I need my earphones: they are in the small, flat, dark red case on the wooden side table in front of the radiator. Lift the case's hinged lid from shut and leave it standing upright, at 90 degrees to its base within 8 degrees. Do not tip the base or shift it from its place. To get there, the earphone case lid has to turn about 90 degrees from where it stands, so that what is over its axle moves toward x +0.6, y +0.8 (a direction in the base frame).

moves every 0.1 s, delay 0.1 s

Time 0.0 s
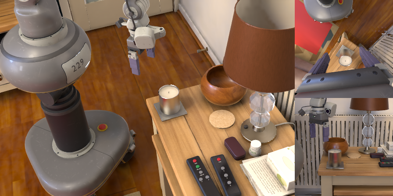C543 R475726536500600500549500587094e454586543

hold
R500499500
Re495500501
Re491502503
Re486504504
Re484505505
Re483505505
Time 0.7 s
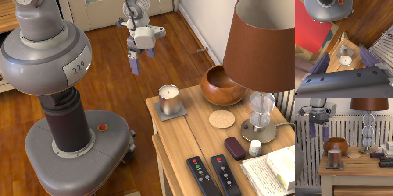C543 R475726536500600500549500587094e451586544

Re484506505
R500500500
Re492504503
hold
hold
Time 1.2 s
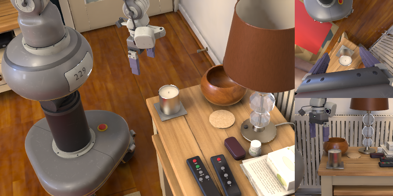C543 R475726536500600500549500587094e447588545

hold
hold
R509505492497503497462
R518511484494506494500
R530518473491510491500
R537522466488512489500
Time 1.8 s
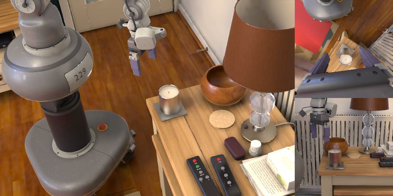C543 R478728533503600496552501585094e450591546

R542524460486514487500
R544524457485514486500
R544523455484515486500
R544521454484515485500
R544520454484515485500
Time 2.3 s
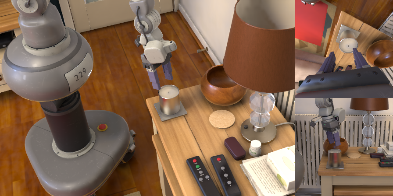C543 R493737519515596478567506574056e460601552

R544519454484515485500
R545519454484515485500
R545517454484515486500
R545516455484515486500
R546515456484515486500
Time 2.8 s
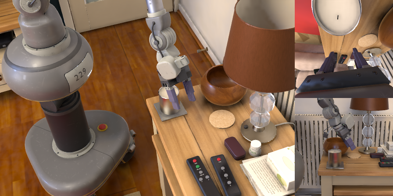C543 R510745500525585454582506557056e473621562

R548515458484514485500
R549514461485513486500
R550512468489509490500
R549511475493505494500
R542509483
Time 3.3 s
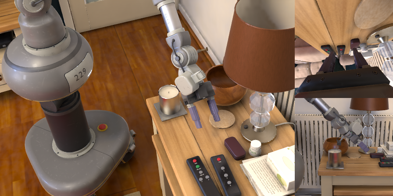C543 R528751482527570434592501539056e479654575

R533508489
R520505494
hold
hold
hold
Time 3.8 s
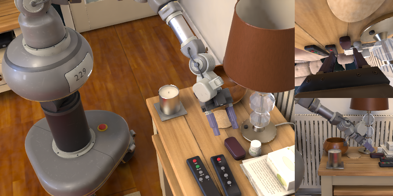C543 R541754477527567431593500537056e479669573

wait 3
R500499500
hold
hold
R507503493
R513508488
R513515487
R509519490
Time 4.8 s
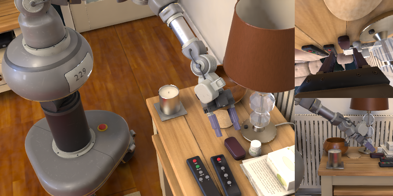C543 R543755474527567431593500537056e479673569

R504518494
R502515497
R500508498500499499500
R500504500
hold
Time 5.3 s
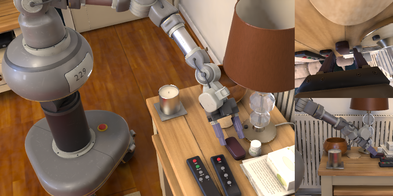C543 R545762472528567431593500538056e479679566

R500500500500500500460
R500500500500500500460
R500499500500500500460
hold
R500499500500500500460
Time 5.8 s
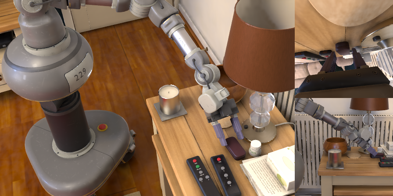C543 R545762472528567431593500538039e479679566

R500500500500500500490
R500500500500500500490
R500500500500500500490
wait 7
R499500501499499504500
R499500501497498508500
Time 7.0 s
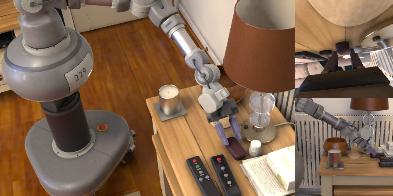C543 R545762472528567431593500538039e479679566

R499500501496495511500
R498499501495491512500
R497499500494486512500
R497499500493483513500
R498498500491487515500
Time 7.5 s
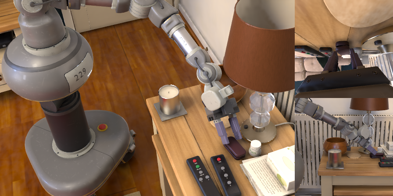C543 R544761473526566430588514545039e479680567

R500497501489492518500
R502496503487497520500
R503496503485498521500
R504496503485499521500
R504497503485499521500
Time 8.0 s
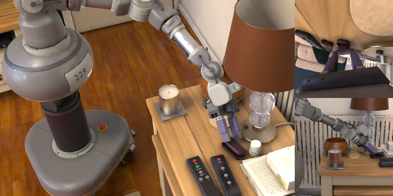C543 R545760473516560422574545550039e476688567

R503498503487500518500
R502499502489500514500
R502499502492500510500
R502499501494500507515
R501499500496500505500
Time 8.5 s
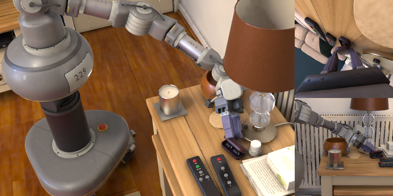C543 R546759474505551414562566542039e475694560

hold
hold
R500500500
hold
hold
R499500499505500493500
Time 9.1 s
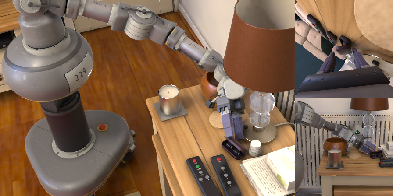C543 R546759474502548412559570540054e474696557

R498500498510500487500
R498500498513500481500
R497501498514499479500
R498501497514499478500
R499501496513499478500
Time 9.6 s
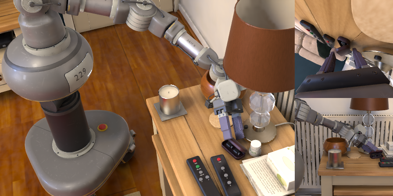C543 R546759473512556418570554547054e476690565

R500501495513499478500
R502502495513499478500
R503501495512500477500
R504501495512500478500
R505498498508500480500
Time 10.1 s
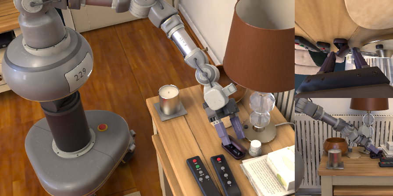C543 R546760471532563429581521555054e479679566

R506495500505499484500
R507492504502499489500
R507490504
R508488506
R509488507
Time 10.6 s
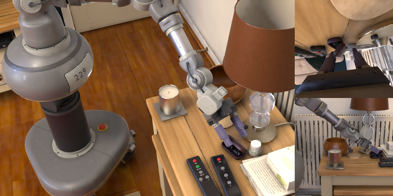C543 R549758471546559434583499556054e481670563

R509491508
R510493508
R510496509
R508498508
R497500501
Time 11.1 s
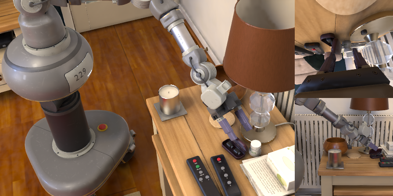C543 R553755475546559434583499556054e480671565

R488502494
R486502492
hold
hold
R499499500500500500460
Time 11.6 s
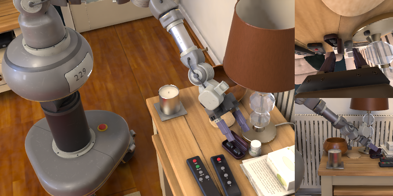C543 R550756473546559434583499556054e481669564

R500499500500500500460
R500499500500500500460
hold
R500500500500500500467
hold
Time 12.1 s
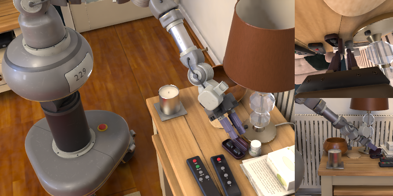C543 R550756473546559434583499556014e481669564

hold
hold
hold
hold
hold
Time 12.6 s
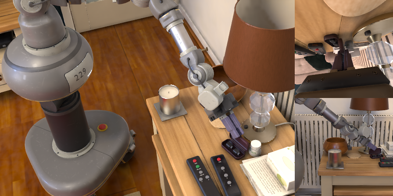C543 R550756473546559434583499556009e481669564

hold
R500499498500505500500
R501498497500510500500
R503498497500514500500
R504499499500515500500
R505499501500513500500
R504500501499509500519
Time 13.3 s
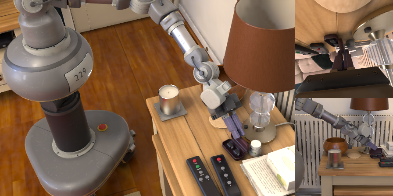C543 R550755472537560429589499545009e479679568

R503500501499505500500
R501500500
hold
hold
hold
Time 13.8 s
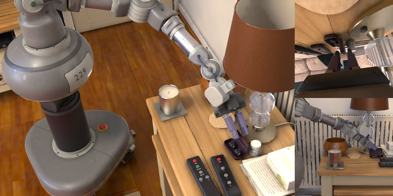C543 R551756472531559426593499538028e477686569

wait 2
R499493501
R497486501500499500500
R492479503500496499500
R484477503501493500500
R468478502502489501500
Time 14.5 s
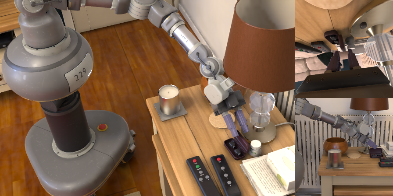C543 R550752472532559426592499539028e478682570

R454480501503486503540
R444481501506483504540
R442480502509483506540
R450479501511484506540
R461481499511487507540
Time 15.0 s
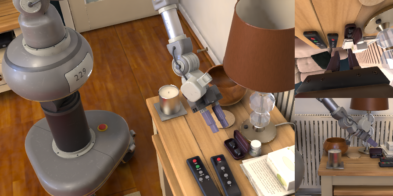C543 R530743472543565437583500556028e478635551

R475487498508491505532
hold
R494497498
hold
hold
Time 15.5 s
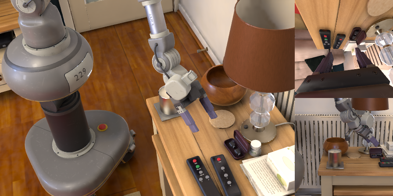C543 R522739472545572447577499564070e473624540

hold
hold
hold
hold
hold
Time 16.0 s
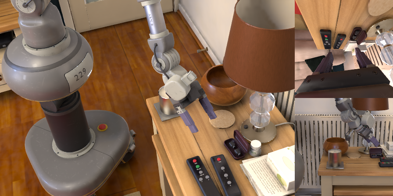C543 R522739472545572448577499564070e473624539

hold
hold
hold
hold
hold
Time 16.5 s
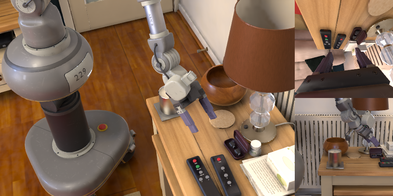C543 R522739472545572448577499564070e473624539

done
